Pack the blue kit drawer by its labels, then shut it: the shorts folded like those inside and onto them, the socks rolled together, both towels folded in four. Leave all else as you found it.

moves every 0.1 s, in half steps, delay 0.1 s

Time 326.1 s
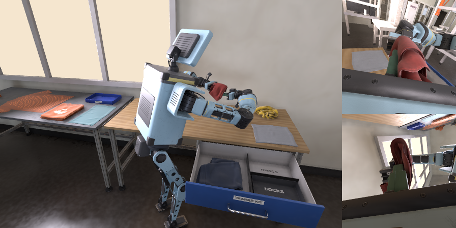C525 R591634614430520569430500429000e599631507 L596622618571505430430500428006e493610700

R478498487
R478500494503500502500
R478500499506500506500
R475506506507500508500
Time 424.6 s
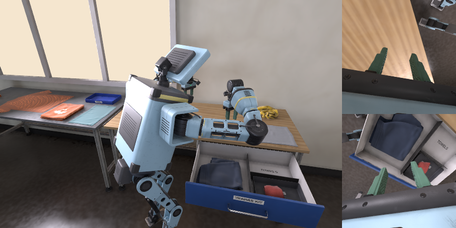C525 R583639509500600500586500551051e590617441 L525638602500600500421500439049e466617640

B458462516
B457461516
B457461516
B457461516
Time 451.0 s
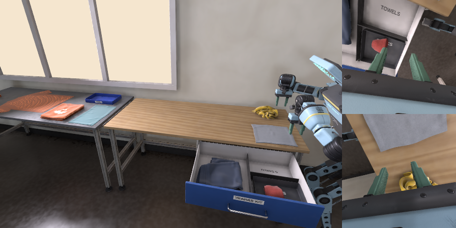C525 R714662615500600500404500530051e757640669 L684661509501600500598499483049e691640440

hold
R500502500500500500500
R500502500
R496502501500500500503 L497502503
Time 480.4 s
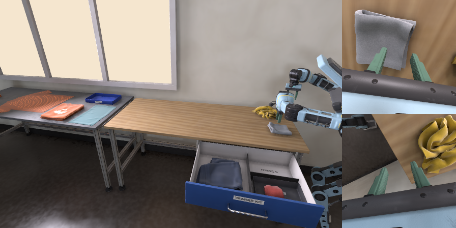C525 R752661646505600497414506551050e817628675 L713693609497600491525509596052e693640539

hold
L500508500497500499504
L500516500
L500522500496500500500
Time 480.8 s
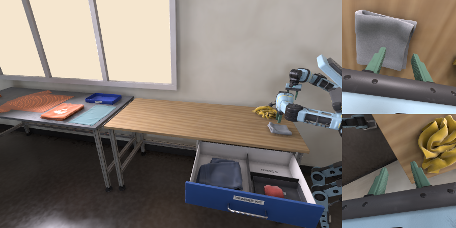C525 R752661646505600497414506551050e817628675 L713694609498599490525511596056e694641540

L500528500494500501500
L500530500495500503500
L500530500495500503500
L500530500494500501504e511506510
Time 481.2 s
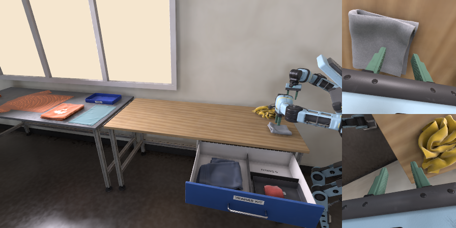C525 R752661646505600497414506551050e817628675 L713700609496599486525515596056e695643541

L500530500496500500500
L500524500496500500500
L501516497
L499508498
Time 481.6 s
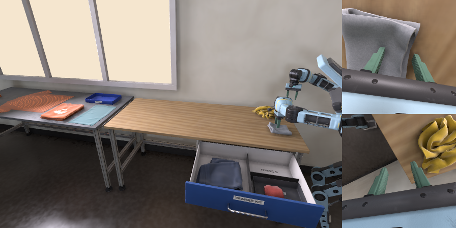C525 R752661646505600497414506551050e817628675 L713706609496598482525518595060e697645543

L500506500500500500494
L499506498
L500506496500500500493
L500506496
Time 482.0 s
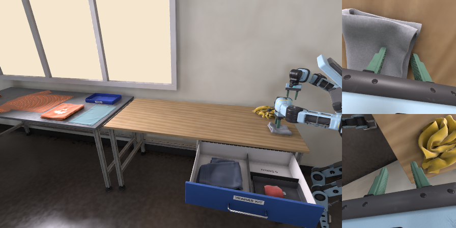C525 R752661646505600497414506551050e817628675 L713706609495598482525519595049e697646543

L500506496500500500495
hold
L498506497500500500495
L499508494
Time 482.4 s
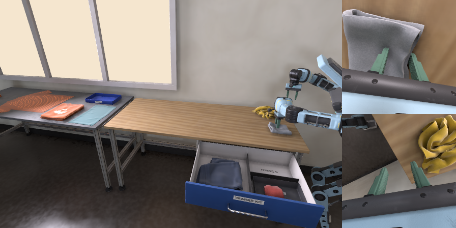C525 R752661645505600497414506551050e817628675 L713706608495598481525519595040e697646543

L500508496502500499495
L498508497
L498510497502500499495
L500510496
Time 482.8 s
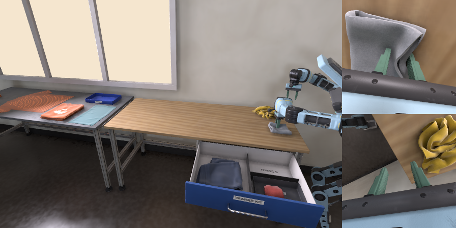C525 R752661645505600497414506551050e817628675 L713706607495598482525519595031e697646542

L498510497500500500495
L498510497
L498512497502500499495
L500512496
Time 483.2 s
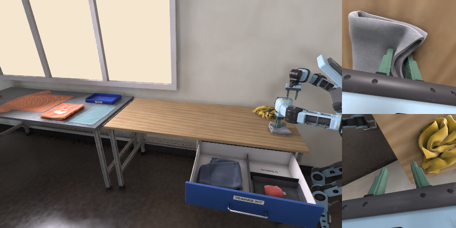C525 R752661645505600497414506551050e817628675 L713706606495598481525520595024e696646542

L500512496502500499493
L499512494
L498512497500500500493
L497512495
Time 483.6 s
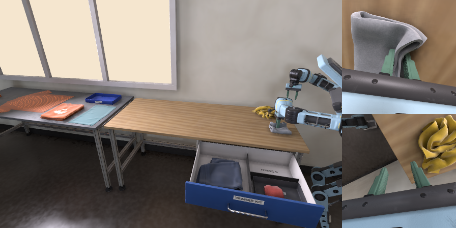C525 R752661645505600497414506551050e817628675 L713706606495598482525519595017e695646541

L499514494502500499491
L499512494
L499514494
L497514492
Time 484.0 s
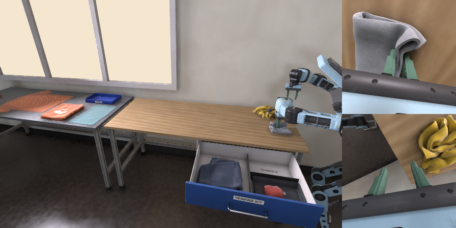C525 R752661646505600497414506551050e817628675 L712705605495598483525518595014e694645540

L497514492497500499493
L497514492
L497514492500500500494
L497514492500500500494
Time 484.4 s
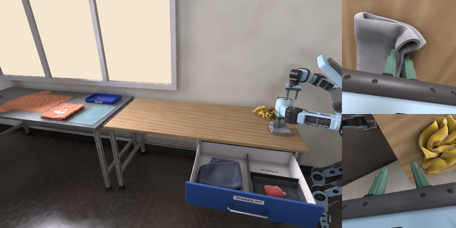C525 R752661646505600497414506551050e817628675 L712705605495598483526518595012e694645540

L499516494497500499494
hold
hold
hold
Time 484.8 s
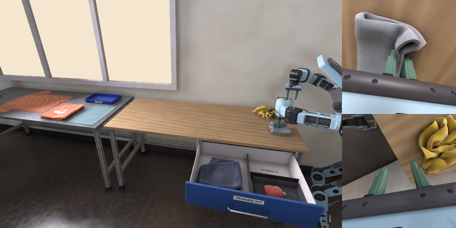C525 R752661645505600497414506551050e817628675 L712705604495598482526518595012e694645540

hold
L497508495500498500500
L499500494
L497490492
L495478489502500499500
L496470486
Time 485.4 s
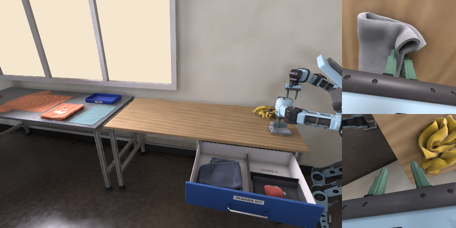C525 R752661646505600497414506551050e817628675 L712703603495598483525518595011e692644538

L494466483502500499500
L494466480502500499500
L494468480e484478482
L494472480502500499500
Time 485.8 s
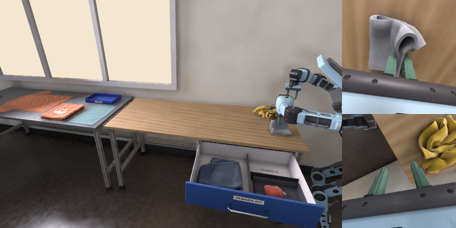C525 R752661646505600497414506551050e817628675 L711695599496599485525516595011e688640533

L496474482
L495478484
L497486488
L501492494
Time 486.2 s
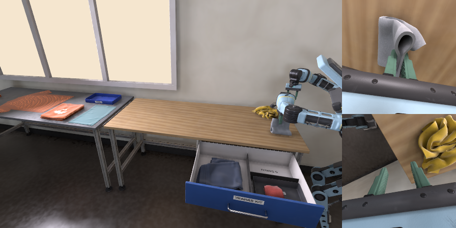C525 R752661646505600497414506551050e817628675 L710690595496599485525515596011e686638530

hold
L500500500
hold
hold
hold
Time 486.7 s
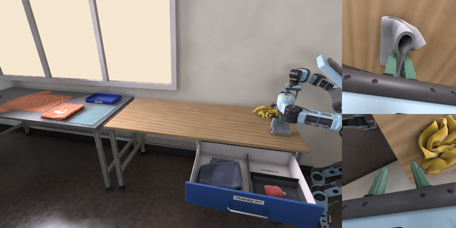C525 R752661646505600497414506551050e817629675 L710690595496599485525515595011e686638530

hold
L497492495502504499500
L494482490500508500500
L491474486500512500500
L490472485500516500500
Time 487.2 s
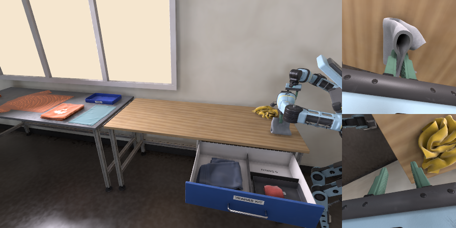C525 R752661646505600497414506551050e817629675 L709687593496599486529515594011e685637529

L486468478500518500500e489464479
L483466473498518501500e489452474
L478464469498520501500e486460466
L475464464500524500500e485472465
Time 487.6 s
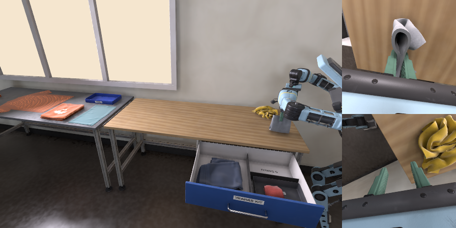C525 R752661646505600497414506551050e817628675 L705679587493599486543515589011e682628522

L470462460500528500500e483460454
L465464456497528499500e485458446
L460466452497530499500e484474444
L455470448498532501500e483484440
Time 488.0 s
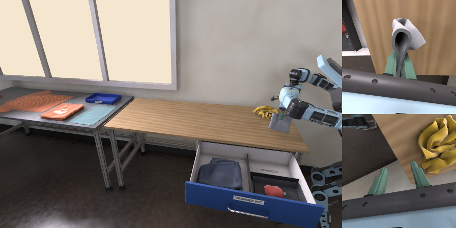C525 R752661646505600497414506551050e817628675 L698672579490599488558516580011e679621514

L453474447498532501500
L452480445498530501500
L450484446498532501500
L450488446498532501500
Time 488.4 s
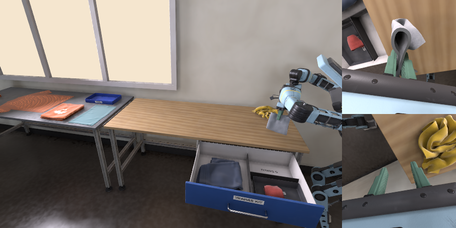C525 R752661646505600497414506551050e817628675 L686666565486599491577517561011e675620496

L450494446498532501500
L448498448500532500500
L445502447500532500500e500506432
L448506448498532501500
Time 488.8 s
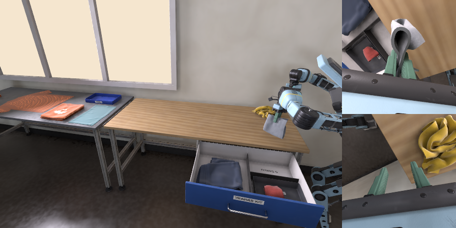C525 R752661646505600497414506551050e817628675 L676665555484599494588517544011e674621484

L448510448498532501500
L448516450498532501500
L449524452498532501500
L450530454498532501500
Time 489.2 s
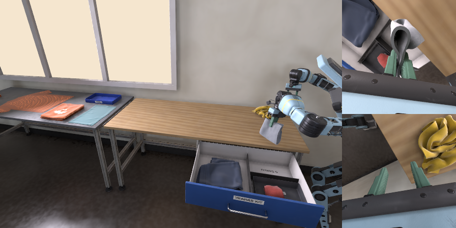C525 R752661646505600497414506551050e817628675 L664668543482598497596518522011e675624470

L453534459498530501500
L458538463498530501500e511514458
L463540471500528500500e510520463
L468540475500526500500e508524471
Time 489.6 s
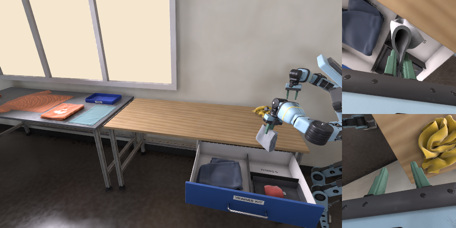C525 R752661646505600497414506551050e817628675 L653677534481598501598519497011e678630457

L474542481498522501500e507522477
L478536488501520502500e505518485
L485536491500518500500e505516485
L487532491498516501500
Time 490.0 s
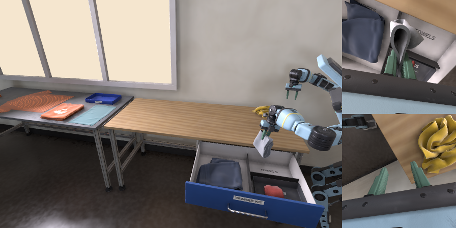C525 R752661646505600497414506551050e817628675 L648686531481598504597519482011e679635454

L490528495498514501500
L493524497500512500500
L497512499
hold
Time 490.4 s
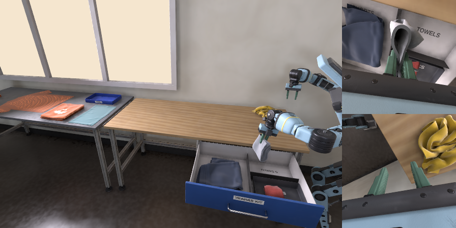C525 R752661646505600497414506551050e817628675 L646691530481598505595519475011e679636453

hold
L500500500500502500500
L500500500
hold
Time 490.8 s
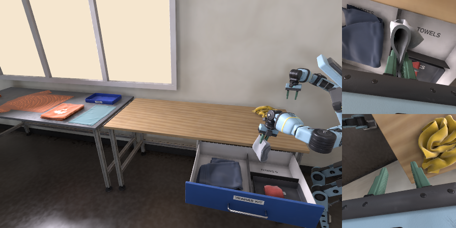C525 R752661646505600497414506551050e817628675 L646691530481598505595519475011e679636453

hold
hold
hold
hold
L501514502
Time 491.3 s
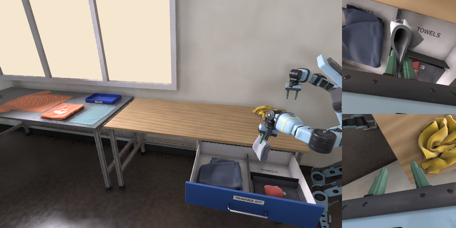C525 R752661646505600497414506551050e817628675 L646691530481598505595519475011e679636453

L499530503
L498548504501502502500
L498560504
L499566506
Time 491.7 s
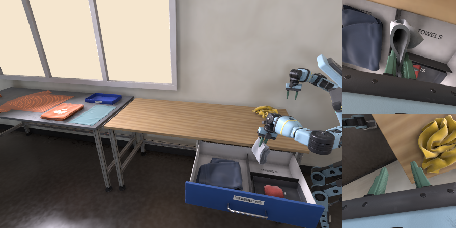C525 R752661646505600497414506551050e817628675 L646701531481598505595520475011e679640453

L499566506
L498566504499502503500e497518511
L499566506
L499566506
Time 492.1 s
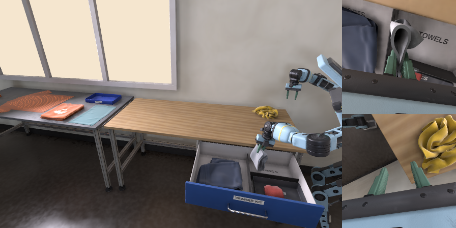C525 R752661646505600497414506551050e817628675 L645714532480598505594521475011e678644455

L502564503501500502500
L510548501502500503500
L520534494503502505500
L528524492501502506500
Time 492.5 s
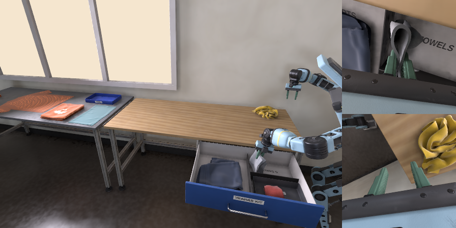C525 R752661646505600497414506551050e817628675 L648727532478597506594523475011e679650457

L530522491501502506500
L531522493501502506500
L531522493500500504500
L530522491500500504500
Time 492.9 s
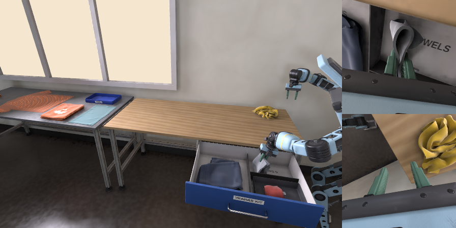C525 R752661646505600497414506551050e817628675 L654732530474596507593527475011e680653454

L530524491501500506500e505508492
L528526492e502506496
L527526495500502504500
L526526493500502504500
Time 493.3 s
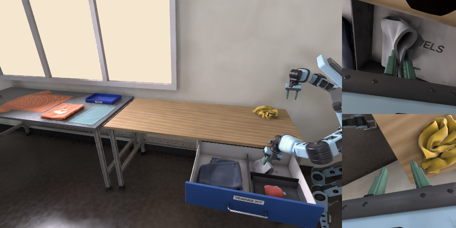C525 R752661646505600497414506551050e817628675 L661738528471595508592530475011e681655453

L526528493501500506500
L525528494
L523530495502500503500
L518528496502500503500
